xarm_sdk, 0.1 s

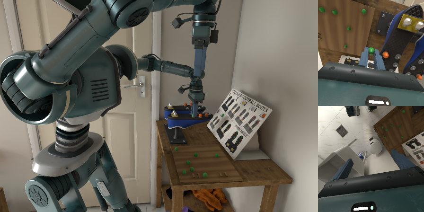R 413 52 487, 0 0 -100, 0 100 0, 110. L 366 451 191, 0 0 -100, -39 92 -1, 16. Base. Camera 475 -613 583, -26 91 -32, 96 28 2
right.set_servo_cartesian([413.2, 52.1, 487.1, 180.0, 0.0, -180.0])
right.set_gripper_position(850)
left.set_servo_cartesian([365.6, 450.8, 191.3, -179.7, 0.0, -157.0])
left.set_gripper_position(123)
base.move(0.0, 0.0, 0.0)

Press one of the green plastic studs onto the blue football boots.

right.set_servo_cartesian([413.1, 52.5, 487.0, 180.0, 0.0, -180.0])
left.set_servo_cartesian([370.4, 501.2, 212.3, -179.9, 0.1, -156.9])
left.set_gripper_position(0)
base.move(0.2, 0.1, 0.0)
